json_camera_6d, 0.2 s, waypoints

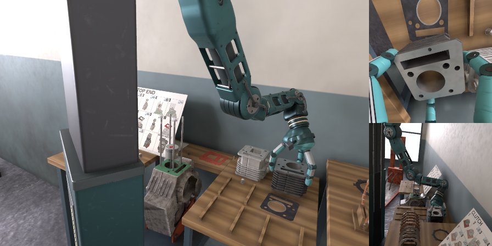R 374 163 811, -4 95 32, -30 -31 90, 120, tips 0 -71 153, 55 31 153, -61 35 153. Base. Camera 485, 4 -95 -32
{"arm": {"position": [0.374, 0.163, 0.811], "rotation": [-0.953, 0.056, -0.299, -0.301, -0.313, 0.901], "gripper": 0.120, "thumb": [0.000, -0.071, 0.153], "index": [0.055, 0.031, 0.153], "middle": [-0.061, 0.035, 0.153]}, "base": [0.000, 0.000, 0.000]}

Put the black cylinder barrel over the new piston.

{"arm": {"position": [0.374, 0.153, 0.807], "rotation": [-0.953, 0.058, -0.298, -0.301, -0.316, 0.900], "gripper": 0.105, "thumb": [0.000, -0.030, 0.150], "index": [0.007, 0.004, 0.139], "middle": [-0.011, 0.007, 0.145]}, "base": [0.000, 0.000, 0.000]}
